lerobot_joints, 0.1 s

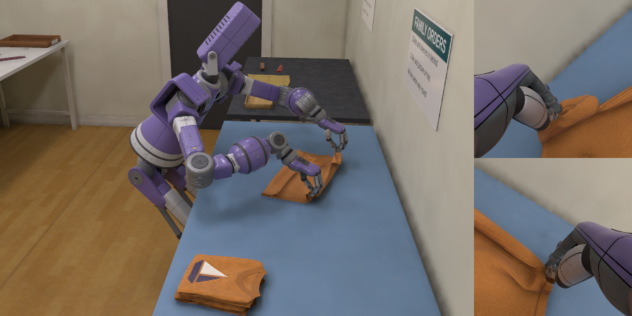R joints 82 51 -54 114 29 -71 55, 590 -198 844, 20 0 -98, 98 0 20, 0, tips 17 48 121, 21 57 126, 4 52 124, -13 49 122. L joints 98 36 -65 107 31 -82 62, 614 101 885, 18 0 -98, -98 0 -18, 0, tips 14 -47 121, 21 -53 125, 4 -56 125, -12 -50 122. Torso joints 334. Base. Camera 913 -1797 1720, -32 85 -42, 93 36 0
{"right_j1.pos": 81.7, "right_j2.pos": 51.4, "right_j3.pos": -54.1, "right_j4.pos": 114.0, "right_j5.pos": 29.4, "right_j6.pos": -71.5, "right_j7.pos": 55.3, "right_grip.pos": 0, "right_thumb_x.pos": 17.4, "right_thumb_y.pos": 47.8, "right_thumb_z.pos": 121.1, "right_index_x.pos": 21.0, "right_index_y.pos": 57.5, "right_index_z.pos": 125.8, "right_middle_x.pos": 4.4, "right_middle_y.pos": 52.1, "right_middle_z.pos": 124.1, "right_ring_x.pos": -13.0, "right_ring_y.pos": 49.3, "right_ring_z.pos": 122.0, "left_j1.pos": 97.5, "left_j2.pos": 36.5, "left_j3.pos": -65.0, "left_j4.pos": 107.3, "left_j5.pos": 30.9, "left_j6.pos": -81.8, "left_j7.pos": 61.9, "left_grip.pos": 0, "left_thumb_x.pos": 13.6, "left_thumb_y.pos": -47.4, "left_thumb_z.pos": 121.0, "left_index_x.pos": 21.1, "left_index_y.pos": -53.2, "left_index_z.pos": 124.5, "left_middle_x.pos": 4.4, "left_middle_y.pos": -55.5, "left_middle_z.pos": 124.7, "left_ring_x.pos": -12.4, "left_ring_y.pos": -50.3, "left_ring_z.pos": 121.9, "t1.pos": 333.6, "forward.pos": 0.0, "left.pos": 0.0, "turn_left.pos": 0.0}

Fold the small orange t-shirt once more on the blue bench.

{"right_j1.pos": 81.4, "right_j2.pos": 51.7, "right_j3.pos": -54.1, "right_j4.pos": 114.4, "right_j5.pos": 29.0, "right_j6.pos": -71.3, "right_j7.pos": 55.7, "right_grip.pos": 0, "right_thumb_x.pos": 20.6, "right_thumb_y.pos": 77.9, "right_thumb_z.pos": 101.9, "right_index_x.pos": 19.7, "right_index_y.pos": 31.8, "right_index_z.pos": 113.5, "right_middle_x.pos": 4.9, "right_middle_y.pos": 42.3, "right_middle_z.pos": 118.3, "right_ring_x.pos": -13.0, "right_ring_y.pos": 49.2, "right_ring_z.pos": 122.0, "left_j1.pos": 97.4, "left_j2.pos": 36.8, "left_j3.pos": -64.9, "left_j4.pos": 108.3, "left_j5.pos": 30.9, "left_j6.pos": -82.5, "left_j7.pos": 62.1, "left_grip.pos": 0, "left_thumb_x.pos": 20.6, "left_thumb_y.pos": -78.1, "left_thumb_z.pos": 101.8, "left_index_x.pos": 19.2, "left_index_y.pos": -32.6, "left_index_z.pos": 114.1, "left_middle_x.pos": 4.9, "left_middle_y.pos": -43.3, "left_middle_z.pos": 118.5, "left_ring_x.pos": -12.4, "left_ring_y.pos": -50.4, "left_ring_z.pos": 121.8, "t1.pos": 333.6, "forward.pos": -0.1, "left.pos": -0.2, "turn_left.pos": 0.0}
